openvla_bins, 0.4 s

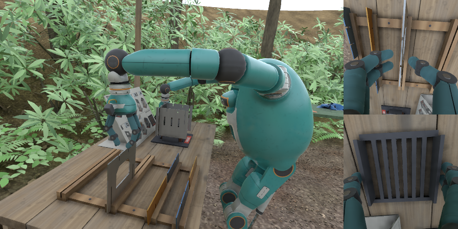R -49 42 1491, -1 92 39, 96 13 -27, 126, tips 0 -75 145, 12 75 146, -12 74 146. L -146 82 623, 1 97 24, -97 -5 24, 25, tips 0 22 145, 12 -20 146, -12 -20 146. Base. Camera 448, 6 -96 -25

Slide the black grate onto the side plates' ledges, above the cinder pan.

128 128 128 128 128 128 242 128 134 129 128 122 129 128 123 129 128 128 128 128 128 128 52 128 128 128 128 128 128 128 128 128 128 128 128
